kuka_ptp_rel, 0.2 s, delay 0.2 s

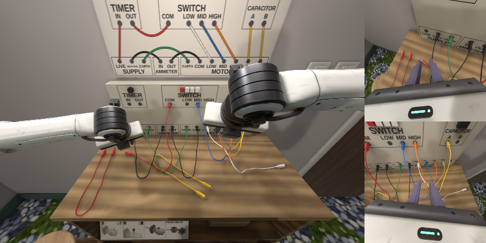R joints 112 33 -92 124 -109 97 -78, 483 -132 1063, 63 -15 -76, -24 -97 -1, 27. L joints 90 46 -90 119 -126 98 -80, 521 241 957, 53 29 -80, 48 -88 1, 27. Torso joints 338. Base. Head 1 35. Camera 158 2 1324, 82 1 -57, 2 -100 0

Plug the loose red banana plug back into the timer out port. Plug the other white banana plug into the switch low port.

R: PTP_REL {A1 -2.68, A2 4.70, A3 -3.43, A4 -0.08, A5 -3.22, A6 2.04, A7 5.34}
L: PTP_REL {A1 -1.50, A2 -5.20, A3 0.86, A4 -7.78, A5 2.43, A6 4.83, A7 9.12}
